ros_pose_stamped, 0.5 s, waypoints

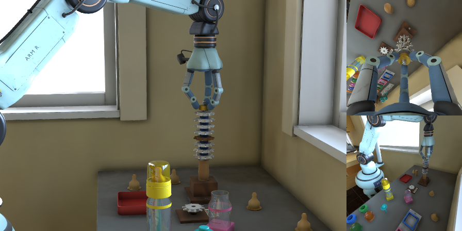R 534 164 1040, 0 0 -100, 100 -4 0, 27, tips 0 -21 147, 19 11 147, -18 11 147. Camera 77 -1182 1261, 26 95 -18, 96 -27 0
pose: {position: {x: 0.5337, y: 0.1636, z: 1.0402}, orientation: {x: -0.720, y: -0.694, z: -0.001, w: 0.001}}
gripper: {position: 0.0269}
thumb: {thumb_x: 0.0000, thumb_y: -0.0213, thumb_z: 0.1466}
index: {index_x: 0.0187, index_y: 0.0109, index_z: 0.1471}
middle: {middle_x: -0.0185, middle_y: 0.0107, middle_z: 0.1471}

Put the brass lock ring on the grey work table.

pose: {position: {x: 0.5336, y: 0.1637, z: 1.0402}, orientation: {x: -0.488, y: -0.873, z: -0.001, w: 0.001}}
gripper: {position: 0.0092}
thumb: {thumb_x: 0.0000, thumb_y: -0.0127, thumb_z: 0.1432}
index: {index_x: 0.0071, index_y: 0.0038, index_z: 0.1417}
middle: {middle_x: -0.0071, middle_y: 0.0048, middle_z: 0.1422}
